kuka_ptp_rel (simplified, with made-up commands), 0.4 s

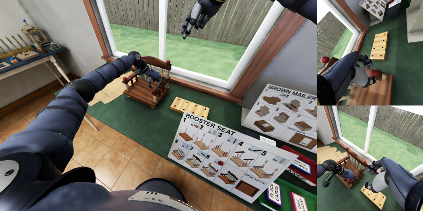R joints 117 17 -88 71 93 -67 62, 626 41 541, -2 41 -91, 100 8 1, 28, tips 15 25 124, 24 69 125, 6 68 125, -10 40 66, -21 39 60. L joints 74 32 -70 57 101 -68 -49, 668 185 207, -3 -1 -100, -39 92 1, 32, tips 15 -24 124, 24 -71 125, 7 -70 125, -10 -40 66, -21 -39 60. Torso joints 728. Base. Head 14 49. Camera 126 21 675, 63 16 -76, 25 -97 0

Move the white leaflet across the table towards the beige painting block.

R: PTP_REL {A1 -0.04, A2 17.11, A3 -0.53, A4 19.98, A5 0.77, A6 0.18, A7 7.91}
R: GRIP(28.4)
L: PTP_REL {A1 -0.38, A2 4.93, A3 -1.61, A4 13.78, A5 -2.15, A6 2.33, A7 24.32}
L: GRIP(25.3)
L: SET_thumb({thumb_x 0.1, thumb_y -0.5, thumb_z 0.3})
L: SET_index({index_x 0.0, index_y 3.9, index_z 0.0})
L: SET_middle({middle_x -0.5, middle_y 3.0, middle_z 0.3})
L: SET_ring({ring_x 0.1, ring_y 0.3, ring_z -0.4})
L: SET_little({little_x 0.0, little_y -0.5, little_z 0.0})
